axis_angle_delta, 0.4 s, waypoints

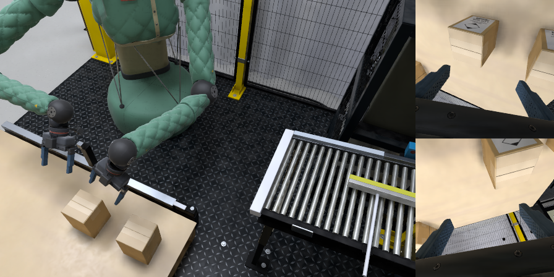R 583 -470 424, 54 -36 -76, 65 75 11, 110. L 748 -315 425, 0 -48 -87, 77 55 -31, 110. Camera 1376 -162 1377, -59 22 -77, 34 94 1

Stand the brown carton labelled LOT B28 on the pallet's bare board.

done
